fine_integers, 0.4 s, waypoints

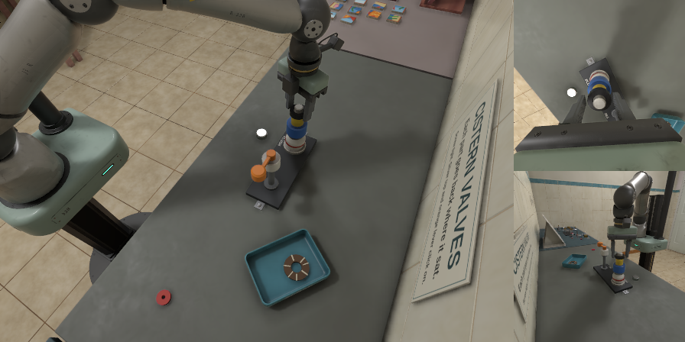R 537 445 157, 0 0 -100, 93 -36 0, 51. Camera 712 -33 646, -30 46 -83, 87 49 -4
53668,44539,15741,-25935,-17691,11,5053

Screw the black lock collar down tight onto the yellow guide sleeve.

53602,44534,15741,-16115,-26946,29,5053
